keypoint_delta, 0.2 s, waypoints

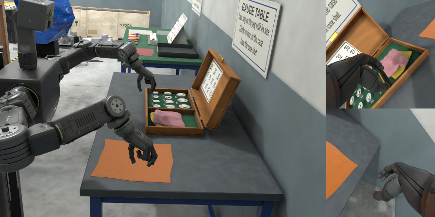R -29 570 919, 0 100 0, 100 0 -10, 36, tips 13 15 104, 20 64 106, 5 64 105, -8 34 55, -18 33 49. L -45 551 1528, 1 100 0, -99 1 10, 36, tips 13 -15 104, 20 -63 105, 5 -64 105, -8 -34 56, -18 -33 50. Base. Camera 703, 3 39 92, 100 -7 0

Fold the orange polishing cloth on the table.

R492505527504499498495499501t500500500i500500500m500500500r500500500l500500500 L500506443494500499503500500t500500500i500500500m500500500r500500500l500500499 B500500500
